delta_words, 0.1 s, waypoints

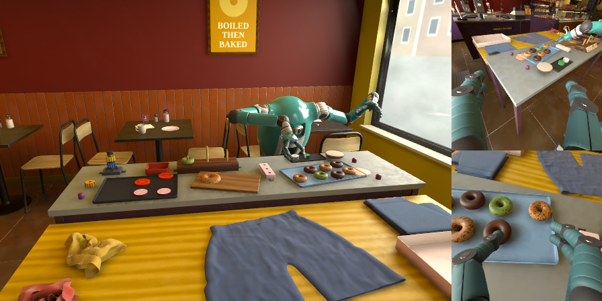R 379 563 1512, 23 66 -72, -92 -10 -38, 76, tips 0 -47 146, 12 45 147, -12 46 147. L 942 425 1954, -47 32 -82, -87 -1 49, 126, tips 0 75 145, 12 -74 147, -12 -74 147. Base. Camera 1514, 0 33 94, 100 0 0

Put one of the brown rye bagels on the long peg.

R right 61 down 25 near 4 tipnear 1 cw 2 tipright 1 open 1t500500500i500500500m500500500 L right 0 B500500500
